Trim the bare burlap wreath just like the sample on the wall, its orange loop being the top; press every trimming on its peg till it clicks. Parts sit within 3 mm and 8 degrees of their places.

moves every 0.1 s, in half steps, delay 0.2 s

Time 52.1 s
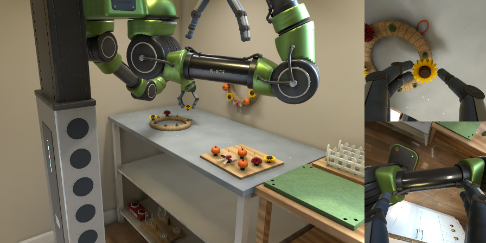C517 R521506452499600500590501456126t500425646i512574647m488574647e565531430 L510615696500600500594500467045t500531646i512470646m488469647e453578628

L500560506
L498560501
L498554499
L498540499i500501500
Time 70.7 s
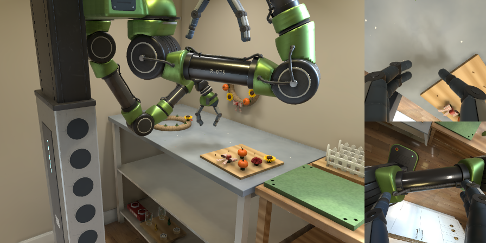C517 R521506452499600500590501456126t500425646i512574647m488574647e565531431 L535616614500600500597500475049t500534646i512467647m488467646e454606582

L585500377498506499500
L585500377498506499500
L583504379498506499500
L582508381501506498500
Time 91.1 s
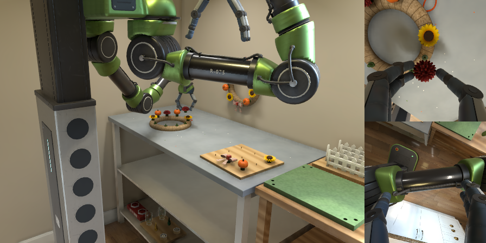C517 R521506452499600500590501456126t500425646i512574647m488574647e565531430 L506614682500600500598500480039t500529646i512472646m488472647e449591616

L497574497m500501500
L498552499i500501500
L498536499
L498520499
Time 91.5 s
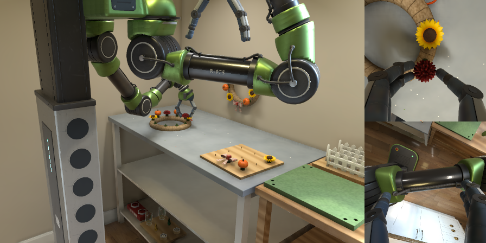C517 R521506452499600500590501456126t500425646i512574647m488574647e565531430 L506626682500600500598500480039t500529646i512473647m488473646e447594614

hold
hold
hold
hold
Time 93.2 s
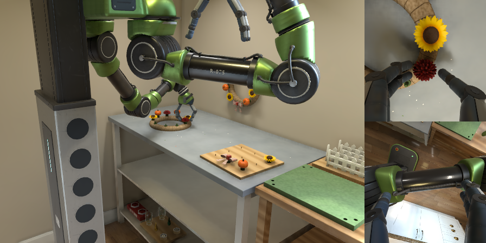C517 R521506452499600500590501456126t500425646i512574647m488574647e565531430 L506629682500600500598500480047t500533646i512468647m488469647e447594613

L453484509
L460500507
L475512505
L489522501
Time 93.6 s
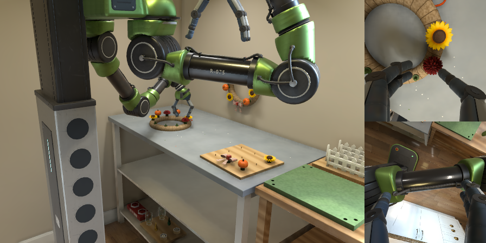C517 R521506452499600500590501456126t500425646i512574647m488574647e565531430 L501623683500600500598500480047t500533646i512468647m488469647e445594614

L496534501
L496538499
hold
L496534501t500501501
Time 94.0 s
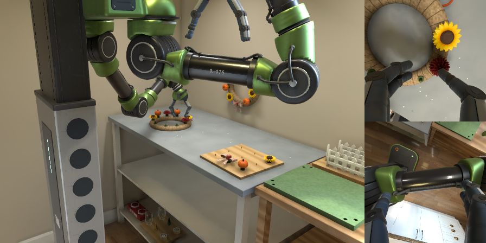C517 R521506452499600500590501456126t500425646i512574647m488574647e565531430 L498625684501600500598499480047t500532645i512468647m488469647e443595614

hold
hold
L494532500t500502503
L494528498t500507503i500496500m500496500
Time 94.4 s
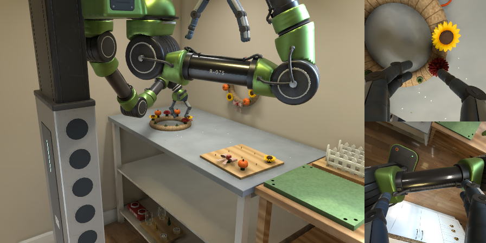C517 R521507451499600501590501456126t500425646i512574647m488574647e566531431 L499625684503600501598497480045t500531644i512468647m488469647e443595614

L497504497t500511503i500494500m500493500
L503478489t500513503i500494500
L519458470t500513502
L539442447501502504500t500508501
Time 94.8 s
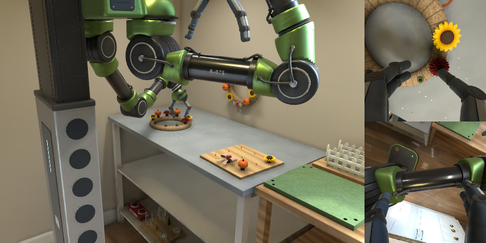C517 R521507452499600500590501456126t500425646i512574647m488574647e566531431 L498625684503600500598497480052t500534645i512465647m488465647e443595614

L557442421t500499499
L572458401500504500500t500496499
L582478387t500495499
L587490384498504501500
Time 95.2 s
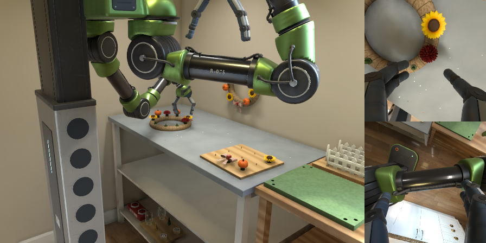C517 R521506453499600500590501456126t500425646i512574647m488574647e565531430 L503618677501600500598499479065t500544647i512462647m488462647e446596612

L590498383500504500500
L590500383500504500500
L591500379500504500500
L589498379498504499500
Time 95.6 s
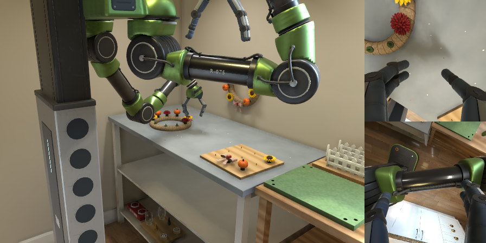C517 R521506452499600500590501456126t500425646i512574647m488574647e565531430 L519616656500600500597500477060t500539646i512462647m488462647e451599603

L591498379498506499500
L590498381
L590500383501504498500
L590500383501504498500
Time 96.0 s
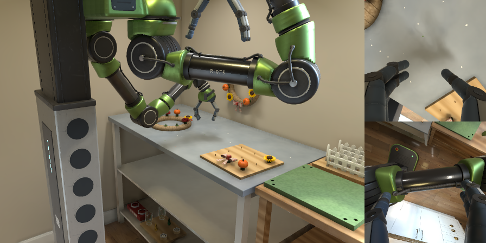C517 R521506452499600500590501456126t500425646i512574647m488574647e565531430 L534616637500600500597500475060t500539646i512462647m488462647e457600594

L588500380501504498500
L588498380498504499500
L590498381499504498500
L590498381498504499500
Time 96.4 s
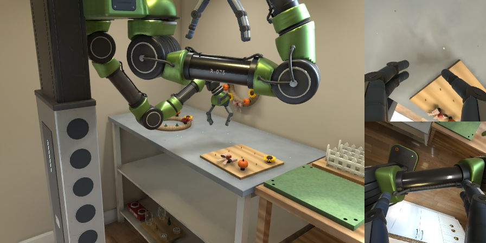C517 R521506452499600500590501456126t500425646i512574647m488574647e565531430 L549616617500600500596500473060t500539646i512462647m488462647e463600587

L590498381501504498500
L588498380501504498500
L588498380501504498500
L588498380
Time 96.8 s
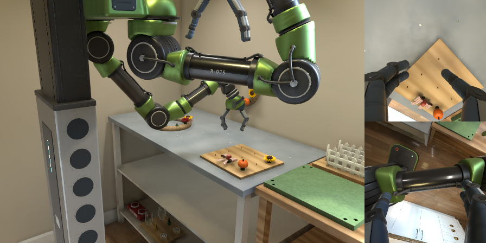C517 R521506452499600500590501456126t500425646i512574647m488574647e565531430 L564616598499600500596501470060t500539646i512462647m488462647e471597580

L590498381499504498500
L590502383
L588506382501504498500
L582512387
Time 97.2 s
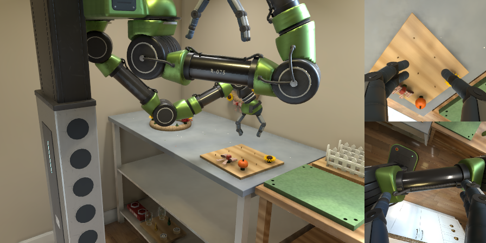C517 R521506452499600500590501456126t500425646i512574647m488574647e565531431 L576616581499600500595501469060t500539646i512462647m488462647e480591572

L568520406
L551526430499502498500
L529522459
hold
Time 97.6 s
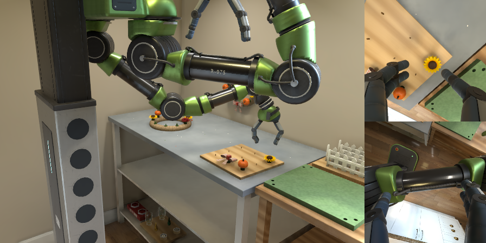C517 R521507452499600500590501456126t500425646i512574647m488574647e565530431 L592618561499600500594501467060t500539646i512462647m488462647e490582564

hold
hold
hold
hold
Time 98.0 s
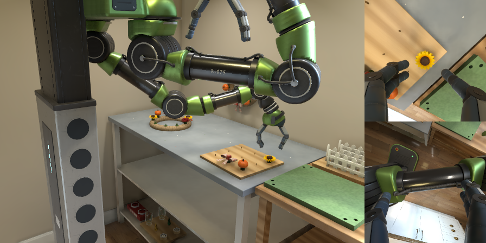C517 R521506452499600500590501456126t500425646i512574647m488574647e565530431 L594621557500600500594500467060t500539646i512462647m488462647e492579562

hold
hold
L497498503
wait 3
L496532501
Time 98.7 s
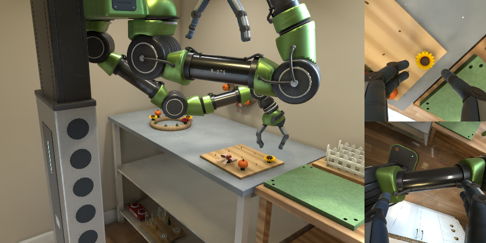C517 R521506452499600500590501456126t500425646i512574647m488574647e565530431 L594621557500600500594500467060t500539646i512462647m488462647e492579562

L496566501
L496582501
L498570501
L498542499
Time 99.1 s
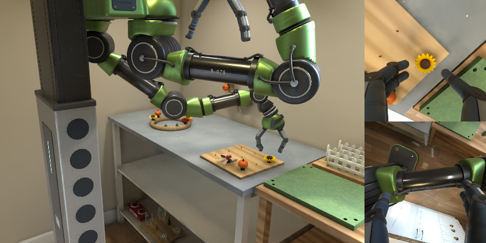C517 R521506452499600500590501456126t500425646i512574647m488574647e565530431 L594627557500600500594500467060t500539646i512462647m488462647e491580562

hold
hold
hold
hold
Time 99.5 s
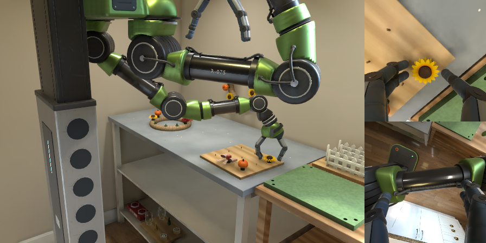C517 R521506452499600500590501456126t500425646i512574647m488574647e565530431 L594634557500600500594500467060t500539646i512462647m488462647e491580562

Lt500496500i500504500m500504500
Lt500495500i500505500m500505500
Lt500495500i500505500m500505500
Lt500495500i500505500m500505500
Lt500494500i500505500m500505500
Lt500498500i500505500m500505500
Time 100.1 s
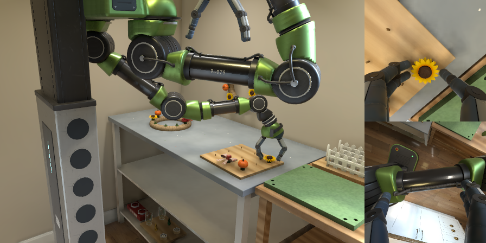C517 R521506452499600500590501456126t500425646i512574647m488574647e565530431 L594634557500600500594500467052t500535646i512466647m488466647e491580562

Lt500498499i500501499m500501499
hold
L496494501
L495466503
L493436504
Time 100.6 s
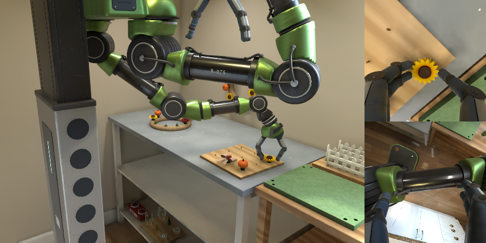C517 R521506452499600500590501456126t500425646i512574647m488574647e565530431 L594634557500600500594500467047t500533646i512468646m488468646e491580562

L485412514
L473408527500498500500
L457420546
L442436562499496502500
